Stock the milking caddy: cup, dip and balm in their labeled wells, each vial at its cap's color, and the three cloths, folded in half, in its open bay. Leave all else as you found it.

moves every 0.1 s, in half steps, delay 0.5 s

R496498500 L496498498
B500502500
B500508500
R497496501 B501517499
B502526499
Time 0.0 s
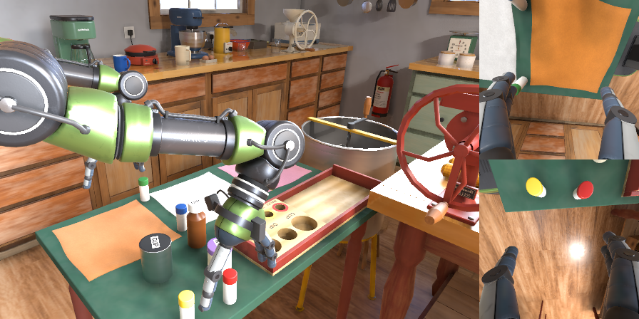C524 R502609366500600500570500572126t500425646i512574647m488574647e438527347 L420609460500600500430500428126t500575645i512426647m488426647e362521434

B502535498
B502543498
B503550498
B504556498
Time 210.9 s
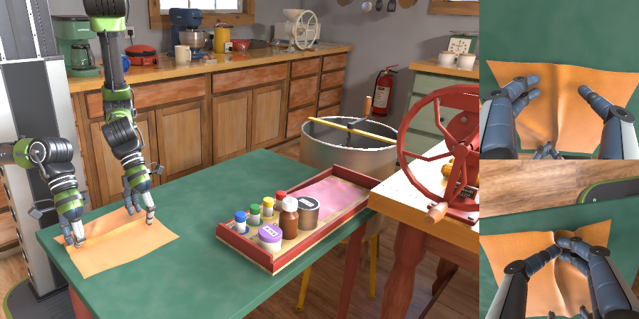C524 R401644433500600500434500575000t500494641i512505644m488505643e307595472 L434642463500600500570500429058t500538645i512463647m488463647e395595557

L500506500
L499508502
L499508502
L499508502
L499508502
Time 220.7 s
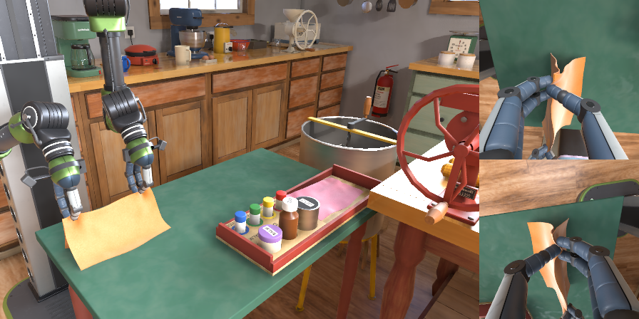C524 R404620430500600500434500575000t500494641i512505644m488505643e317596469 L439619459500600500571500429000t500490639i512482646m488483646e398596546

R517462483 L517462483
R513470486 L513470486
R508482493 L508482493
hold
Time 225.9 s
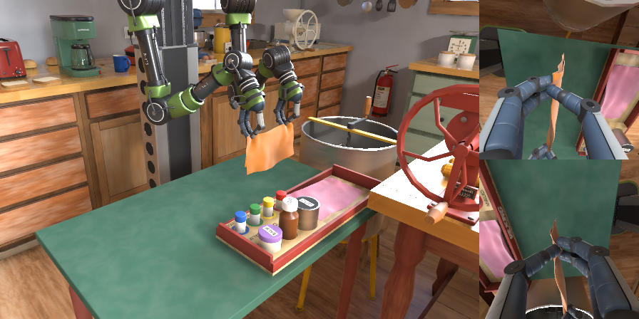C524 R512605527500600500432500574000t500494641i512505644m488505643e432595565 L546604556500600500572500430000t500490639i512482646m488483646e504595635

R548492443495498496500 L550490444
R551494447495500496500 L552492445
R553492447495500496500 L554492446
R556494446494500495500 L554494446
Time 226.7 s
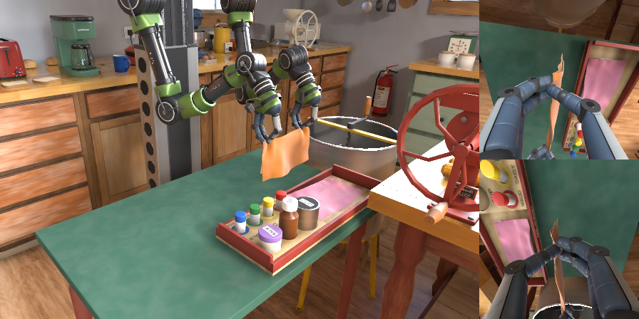C524 R526602508503600497431505572000t500494641i512505644m488505643e446592556 L560602537500600500572500431000t500490639i512482646m488483646e514589616

R556496446 L555496448
R556496446495500496500 L555496448
R556498446495500496500 L556496446
R556500445494500495500 L556498445496500498500
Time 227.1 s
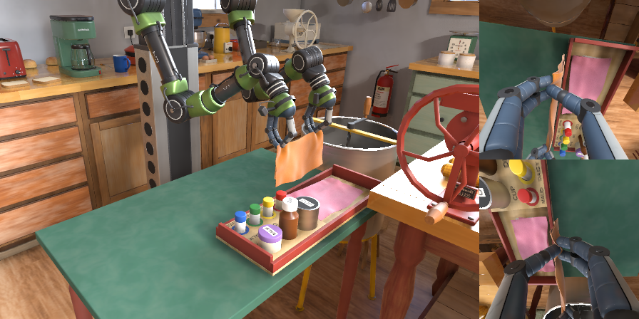C524 R536602498505600494431508571000t500494641i512505644m488505643e454588551 L570602528500600500572500431000t500490639i512482646m488483646e520585608

R556500445 L557500443
R557502443495500496500 L557502443
R556504445496500494500 L556504445
R555508448496500494500 L555508448497500497500
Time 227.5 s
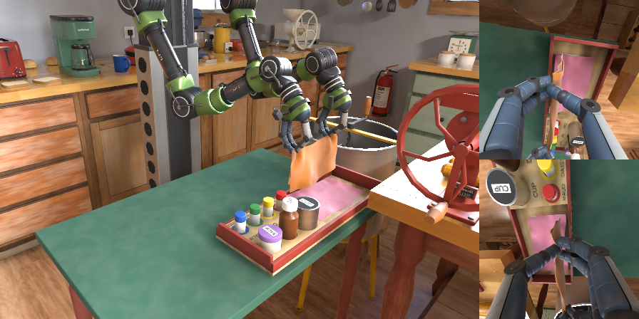C524 R546602488508599492431511571000t500494641i512505644m488505643e461583546 L580601518501600500572499431000t500490639i512482646m488483646e526578600

R549512452495500496500 L550512453
R544518457495500496500i500486493 L543516458
R536528464495500496500 L536528466497500497500
R529538471 L528538473
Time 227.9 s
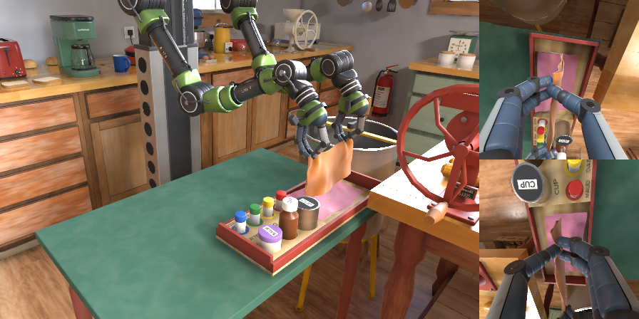C524 R556602478510599490431514571000t500494641i512505644m488505643e468577540 L590602508501600499572498431000t500490639i512482646m488483646e533570592

R520540481 L520540481497500497500
R512532488 L512532488
R507518494 L507518494
hold
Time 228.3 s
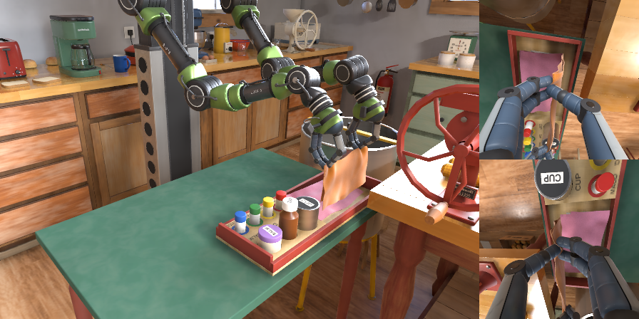C524 R564606470512598488431517571000t500494641i512505644m488505643e474571536 L598605500502600498572497431000t500490639i512482646m488483646e538562586

R499500502 L499500502498500499500
R497498503498500499500
hold
R499498502
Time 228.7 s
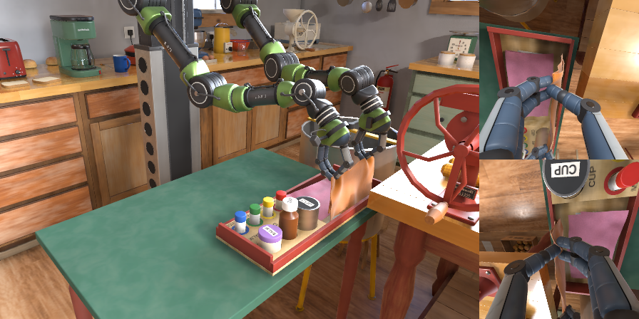C524 R567612467513598487431518570000t500494641i512505644m488505643e476569534 L601612497503600497572496431000t500490639i512482646m488483646e539558584

hold
hold
hold
hold
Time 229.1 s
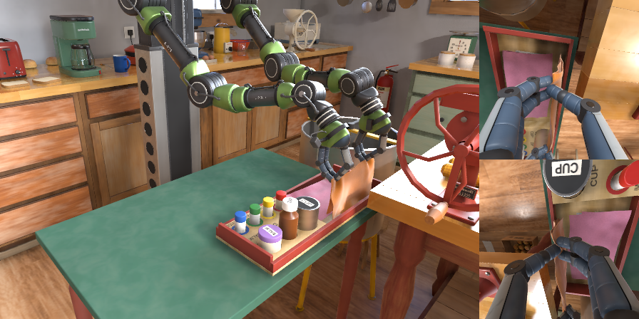C524 R567612467513598486431519570000t500494641i512505644m488505643e475570534 L602612497504600496572495431000t500490639i512482646m488483646e539559584

hold
hold
hold
R494504504497500497500 L496502505497500497500
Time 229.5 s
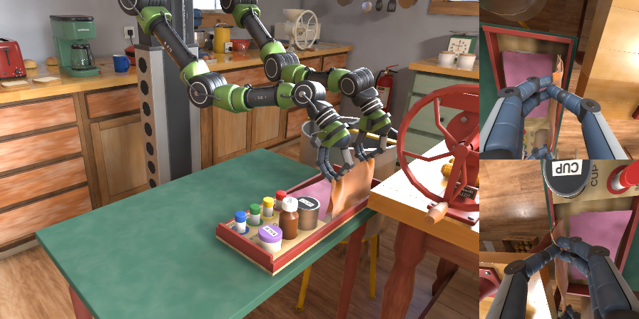C524 R568612467513598486431519570000t500494641i512505644m488505643e475569534 L602612497504600496572495431000t500490639i512482646m488483646e539559584

R490510508493500492500 L491508509495500496500
R484520515490500489500 L485518513493500492500
R483526518486500487500 L483524517491500491500
R481530518488500488500 L480528519492500490500
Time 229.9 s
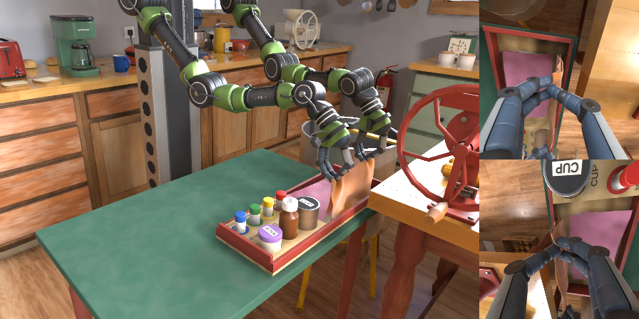C524 R568612467513598486431519570000t500494641i512505644m488505643e475569534 L602612497504600496572495431000t500490639i512482646m488483646e539559584

R481532518488500488500 L480530519493500490500
R481530518492500490500 L479528521493500492500
R480530519493500492500 L479526521494500493500
R477526520494500493500 L478524523492500494500
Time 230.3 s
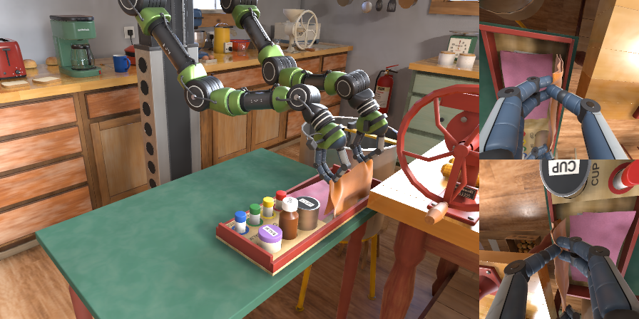C524 R566615469518597481433526569000t500494641i512505644m488505643e471575538 L600614499507599493572490431000t500490639i512482646m488483646e536564588

R476524524494500495500 L477522522494500493500
R475522526494500495500 L476524524494500493500
R475522526 L476522524496500494500
R475522526495500496500 L476522524495500496500
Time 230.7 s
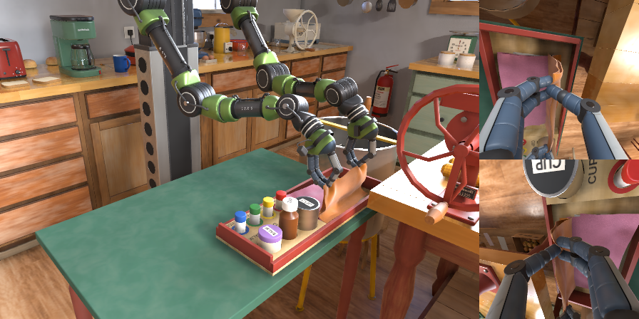C524 R563620471524594476435534567000t500494641i512505644m488505643e464581543 L597619502512599489571483432000t500490639i512482646m488483646e532572594

R475522526495500496500 L476520524495500496500
R473522525495500496500 L476520524
R473520525497500497500 L475520526497500497500
R473518525 L475518526497500497500
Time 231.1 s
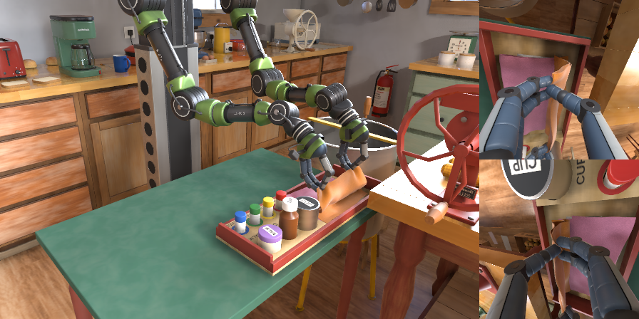C524 R559625475527592473436538566000t500494641i512505644m488505643e458585547 L593624505516598485570478432000t500490639i512482646m488483646e527578600

R475518526 L475516526
R476514524 L476514524496500498500
R477512520 L479512521
R482508516498500499500 L483510517
